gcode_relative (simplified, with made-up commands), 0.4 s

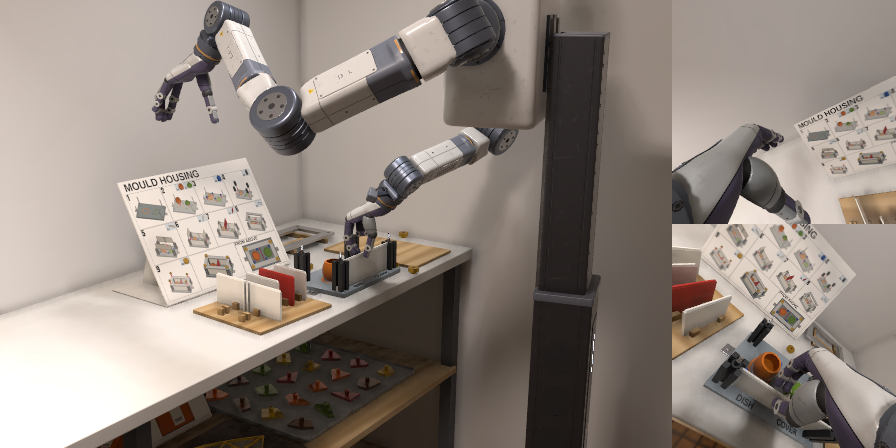R 385 -178 88, 2 -4 -100, 97 -25 3, 14, tips 15 32 124, 23 62 126, 7 61 125, -10 41 63, -21 39 58. L 671 100 427, 0 0 -100, -100 5 0, 96, tips 15 12 123, 21 -106 124, 4 -106 125, -13 -107 122, -28 -104 102. Base. Camera -283 1721 666, 35 -90 -25, -93 -36 0

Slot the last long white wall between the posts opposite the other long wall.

T1 G91 G1 X-0.3 Y-0.2 Z23.9 A0.0 B0.0 C0.0 S14.5
T1 M100 (ring) 0.0 -0.1 1.1
T1 M100 (little) 0.0 0.0 1.4
